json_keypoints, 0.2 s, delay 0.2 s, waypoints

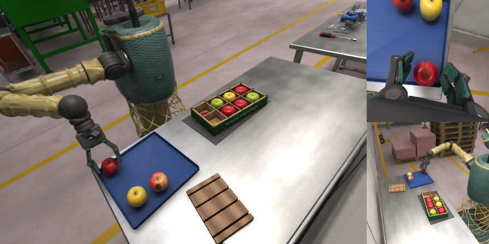R 632 -460 67, 44 1 -90, 2 -100 0, 73. Camera 1171 -386 599, -67 33 -67, 55 82 -14
{"arm": {"points": [579.2, -460.2, 175.2, 631.0, -413.2, 67.3, 632.6, -505.9, 67.5]}}

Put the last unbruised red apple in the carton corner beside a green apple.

{"arm": {"points": [579.0, -460.5, 175.8, 630.8, -421.8, 68.1, 632.8, -496.4, 68.0]}}
